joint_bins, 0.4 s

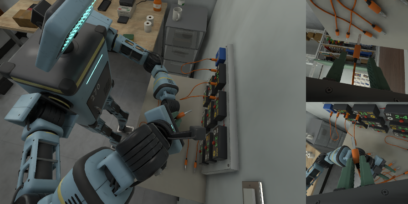R joints 125 52 -82 91 125 -74 17, 481 -188 486, 28 66 -70, 57 -70 -43, 12. L joints 75 1 -74 74 91 -57 140, 435 -196 134, -12 -74 -66, 98 -18 1, 42. Torso joints 512. Base. Camera 449 -366 896, -10 46 -88, 98 22 0

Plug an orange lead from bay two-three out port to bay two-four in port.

128 128 128 128 128 128 128 0 123 116 125 113 124 133 123 97 128 128 128 128
